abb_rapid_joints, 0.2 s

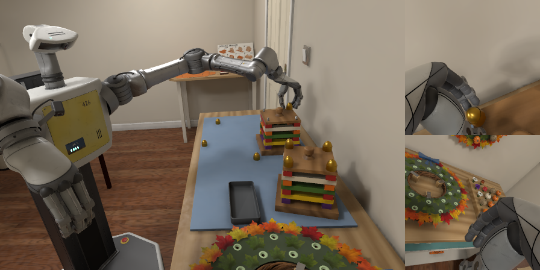R joints 94 95 -71 114 -96 76 -127, 544 -341 260, 0 0 -100, 98 -17 0, 30, tips 15 28 134, 25 73 135, 7 74 135, -11 74 132. L joints 77 80 -77 84 68 -66 64, 731 577 172, 0 -1 -100, -81 -59 1, 36, tips 14 -25 134, 25 -77 136, 7 -77 136, -12 -77 131. Torso joints 649. Base. Camera 928 -536 558, -46 79 -42, 88 47 -8
T_ROB_R: MoveAbsJ [93.8,94.6,-71.3,113.9,-95.8,75.8,-126.7], vmax, fine, tool0;
T_ROB_R: g_MoveTo 29.7;
T_ROB_R: Set_thumb [14.8,27.6,133.8];
T_ROB_R: Set_index [24.9,73.3,135.5];
T_ROB_R: Set_middle [6.6,73.6,135.5];
T_ROB_R: Set_ring [-11.4,74.3,131.6];
T_ROB_L: MoveAbsJ [77.4,80.4,-76.8,84.0,67.9,-66.2,64.2], vmax, fine, tool0;
T_ROB_L: g_MoveTo 35.7;
T_ROB_L: Set_thumb [14.4,-24.9,133.9];
T_ROB_L: Set_index [24.8,-76.8,135.6];
T_ROB_L: Set_middle [6.8,-76.8,135.6];
T_ROB_L: Set_ring [-11.5,-77.4,131.5];
Set_torso [648.9];
Set_base [0.0,0.0,0.0];

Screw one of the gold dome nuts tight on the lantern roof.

T_ROB_R: MoveAbsJ [93.7,94.6,-71.4,114.0,-95.8,75.7,-126.6], vmax, fine, tool0;
T_ROB_R: g_MoveTo 30.0;
T_ROB_R: Set_thumb [14.7,27.7,133.8];
T_ROB_R: Set_index [24.9,73.2,135.5];
T_ROB_L: MoveAbsJ [80.6,74.2,-79.7,79.6,63.5,-82.6,88.7], vmax, fine, tool0;
T_ROB_L: g_MoveTo 29.5;
T_ROB_L: Set_thumb [14.9,-28.4,134.4];
T_ROB_L: Set_index [24.8,-72.3,135.6];
T_ROB_L: Set_middle [6.8,-72.3,135.6];
T_ROB_L: Set_ring [-11.5,-73.4,131.5];
